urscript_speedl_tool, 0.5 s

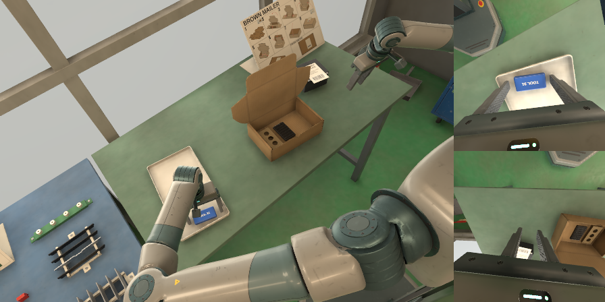R 379 838 865, -13 97 22, -86 0 -52, 40. L -209 998 439, 0 100 0, -94 0 -34, 110. Base. Camera 1869, -10 81 58, 99 13 0

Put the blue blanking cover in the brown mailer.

speedl(in_tool([0.000, 0.000, 0.000, 0.00, 0.00, 0.00]), a=5) # right
rq_move(176) # right
speedl(in_tool([0.000, 0.000, -0.008, 0.00, -0.01, 0.00]), a=5) # left
rq_move(106) # left
set_base([0.000, 0.000, 0.000])
